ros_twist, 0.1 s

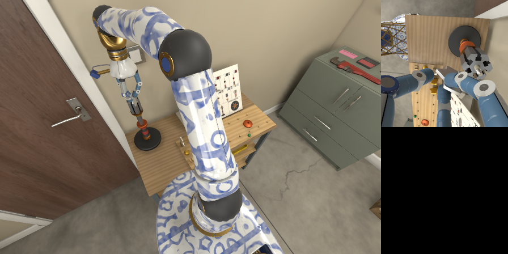R 538 88 411, -11 6 -99, 89 -44 -13, 13, tips 0 -24 146, 8 4 146, -9 4 146. Base. Head -29 54. Camera 4 116 867, 51 -28 -81, -48 -88 0

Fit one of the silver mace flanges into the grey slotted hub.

twist: {linear: {x: 0.000, y: 0.000, z: 0.000}, angular: {x: 0.00, y: 0.00, z: 0.00}}
gripper: {position: 0.000}
thumb: {thumb_x: 0.000, thumb_y: 0.000, thumb_z: 0.000}
index: {index_x: -0.022, index_y: -0.002, index_z: -0.008}
middle: {middle_x: 0.030, middle_y: -0.002, middle_z: -0.010}
cmd_vel: {linear: {x: 0.000, y: 0.000}, angular: {z: 0.00}}
head: {pan: 0.00, tilt: 0.00}
